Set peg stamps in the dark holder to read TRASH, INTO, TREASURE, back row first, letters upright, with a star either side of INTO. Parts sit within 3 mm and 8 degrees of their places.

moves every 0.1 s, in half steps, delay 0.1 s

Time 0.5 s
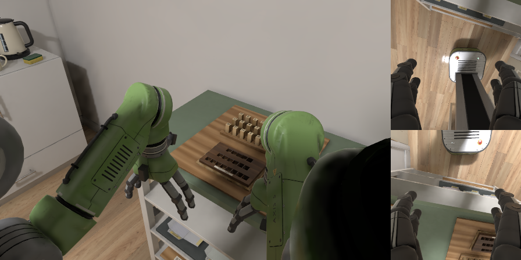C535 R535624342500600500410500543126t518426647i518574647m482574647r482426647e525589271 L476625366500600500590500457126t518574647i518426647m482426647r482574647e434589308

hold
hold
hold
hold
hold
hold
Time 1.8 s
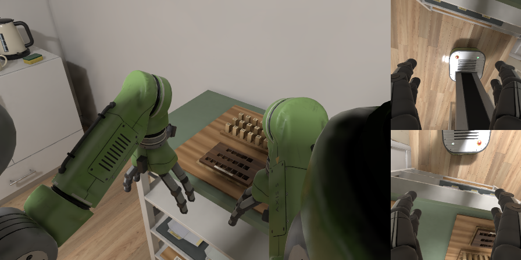C535 R535617342500600500410500543126t518426647i518574647m482574647r482426647e525582271 L476617366500600500590500457126t518574647i518426647m482426647r482574647e434582308

L499484498
hold
hold
hold
hold
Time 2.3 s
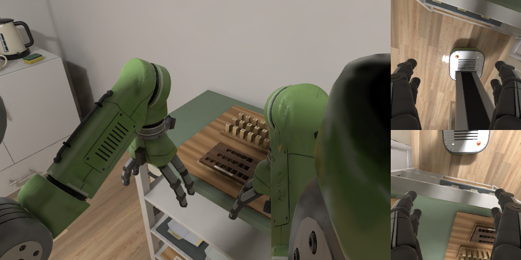C535 R535613342500600500410500543126t518426647i518574647m482574647r482426647e525578271 L476613366500600500590500457126t518574647i518426647m482426647r482574647e434578308

B501501500
B504506501
R500498500 B509512503
B515519505
B520526507
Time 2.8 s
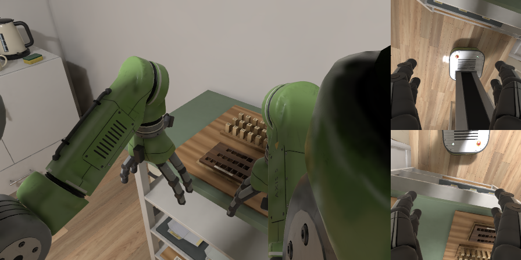C535 R533613345500600500409500542126t518426647i518574647m482574647r482426647e524578274 L474613369500600500591500458126t518574647i518426647m482426647r482574647e433578310

B525532509
B529538510
L498500504 B532543511
B535547512
B539551513
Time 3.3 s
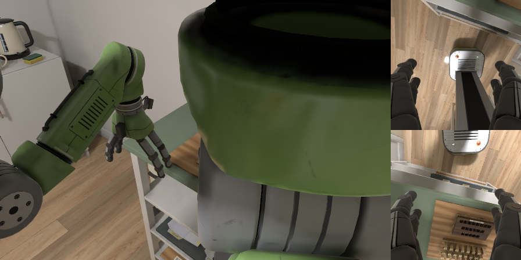C535 R520613369500600500408500539126t518426647i518574647m482574647r482426647e514578295 L460613390500600500592500461126t518574647i518426647m482426647r482574647e422578327

B541554514
B543558515
B545559516
B546560516
R497498499 B546560516
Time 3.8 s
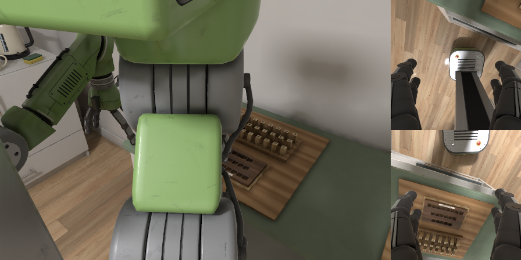C535 R497613403500600500406500535126t518426647i518574647m482574647r482426647e496578328 L436613421500600500594500466126t518574647i518426647m482426647r482574647e402578356

B545560515
B544559515
B543557515
B541555515
B539551513
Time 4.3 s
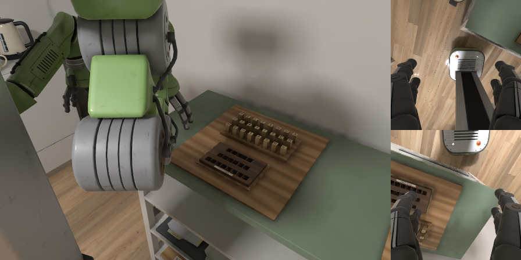C535 R472613437500600500404500529126t518426647i518574647m482574647r482426647e474578362 L410613452500600500596500471126t518574647i518426647m482426647r482574647e380578385

B535547512
B532541511
B527536510
B524531508
B519525506
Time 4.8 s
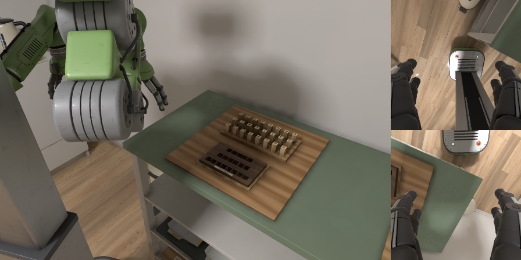C535 R451613463500600500403500525126t518426647i518574647m482574647r482426647e454578391 L388613476500600500597500475126t518574647i518426647m482426647r482574647e358578410

B514518504
B508511503
hold
hold
hold
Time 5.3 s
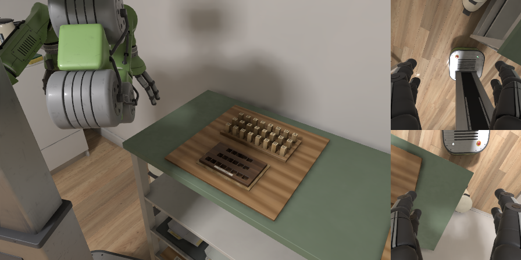C535 R446613469500600500403500524126t518426647i518574647m482574647r482426647e450578397 L383613481500600500597500476126t518574647i518426647m482426647r482574647e354578415

R514500496501506497500t500505500i500495500m500495500r500505500 B500500500
R524500500500514496500t500511500i500489500m500489500r500511500
R541500503502522495500t500511500i500489500m500489500r500511500
R553498499503528492500t500509499i500489499m500489499r500511499
R560500496504532489500t500507500i500489500m500489500r500511500
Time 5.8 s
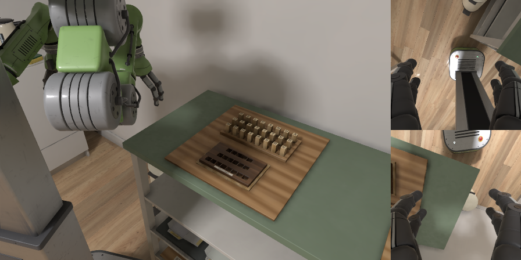C535 R454613469504600501407503537106t518439647i518561647m482561647r482439647e451579396 L383613481500600500597500476126t518574647i518426647m482426647r482574647e354578415

R564500494504534489500t500505500i500489500m500489500r500511500
R564500494504532489500t500506500i500488500m500488500r500512500
R562500495504532489500t500507500i500489500m500489500r500511500
R560502496504532489500t500508500i500489500m500489500r500511500
R559504494502532490500t500508500i500488500m500488500r500512500
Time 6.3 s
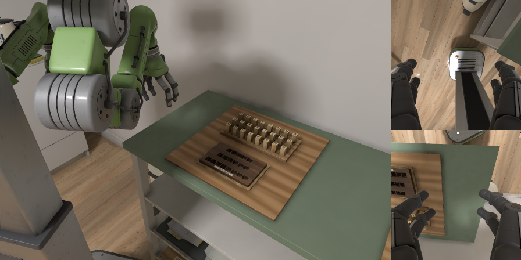C535 R469613468512599502421508560081t518448647i518545647m482545647r482455647e451581397 L384613480500600500597500476126t518574647i518426647m482426647r482574647e354578415

R560502496502532490500t500508500i500488500m500488500r500512500
R559502494504532489500t500509500i500488500m500488500r500512500
R559504494504532489500t500509500i500488500m500488500r500512500e507508510
R559506494504532489500t500511500i500488500m500488500r500512500e506502508
R559506494504532489500t500512500i500488500m500488500r500512500e507500510
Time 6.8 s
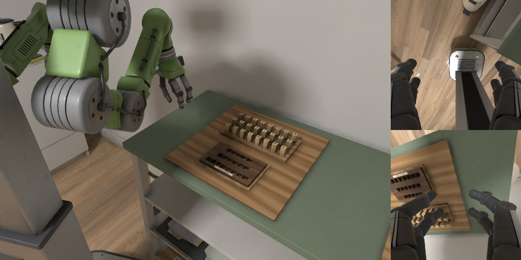C535 R484615467520598499442512581050t518461647i518528647m482528647r482472647e452584399 L383613481500600500597500476126t518574647i518426647m482426647r482574647e354578415

R557506495504532489500t500512500i500494500m500494500r500506500e508504512
R557506495504532489500t500512500i500495500m500495500r500505500e509506514
R557506495504532489500t500503499i500497499m500497499r500503499e510510517
R557508495504532489500t500506498i500488496m500488496r500512496
R556510493502532490500t500503500i500499500m500499500r500501500
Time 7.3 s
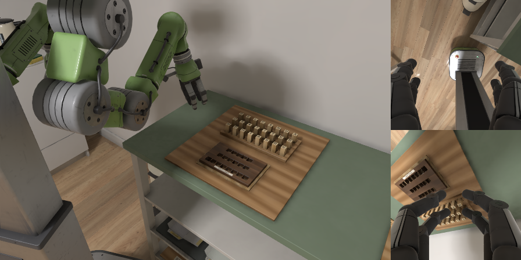C535 R500616466527596495468513594026t518476646i518518646m482518646r482482646e455584402 L383613480500600500597500476126t518574647i518426647m482426647r482574647e354578415

R555510494504532489500i500502501m500502501r500498501
R555512494504532489500t500503501
R555512494504532489500t500504499i500495498m500495498r500505498
R555514494504532489500t500502500i500501500m500501500r500499500
R553514495504532489500
